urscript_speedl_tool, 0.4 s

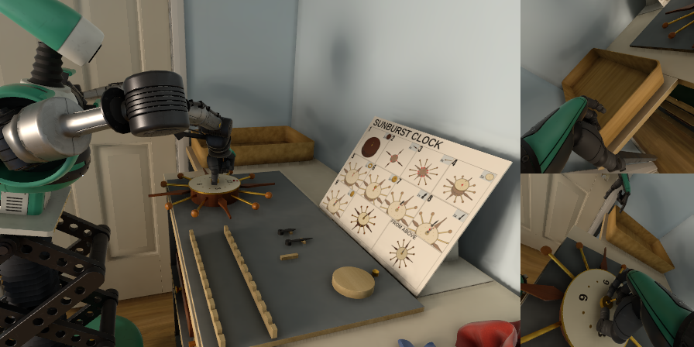R -119 401 1004, 0 100 0, -2 0 100, 10, tips 18 29 107, 18 63 108, 6 45 63, -10 42 56, -22 41 51. L -285 360 1459, -1 100 0, -100 -1 -5, 62, tips 15 6 124, 15 -99 125, 6 -43 74, -10 -40 66, -22 -39 60. Base. Camera 457, 1 34 94, 100 -3 0

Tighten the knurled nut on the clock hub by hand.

speedl(in_tool([0.000, -0.004, 0.000, 0.01, 0.00, 1.11]), a=5) # right
rq_move(255) # right
set_thumb([0.000, 0.000, 0.000]) # right
set_index([0.000, 0.000, 0.000]) # right
set_middle([0.000, 0.000, 0.000]) # right
set_ring([0.000, 0.000, 0.000]) # right
set_little([0.000, 0.000, 0.000]) # right
speedl(in_tool([0.000, 0.000, 0.000, 0.00, 0.00, 0.00]), a=5) # left
rq_move(90) # left
set_thumb([0.000, 0.000, 0.000]) # left
set_index([0.000, 0.000, 0.000]) # left
set_middle([0.000, 0.000, 0.000]) # left
set_ring([0.000, 0.000, 0.000]) # left
set_little([0.000, 0.000, 0.000]) # left
set_base([0.000, 0.000, 0.000])
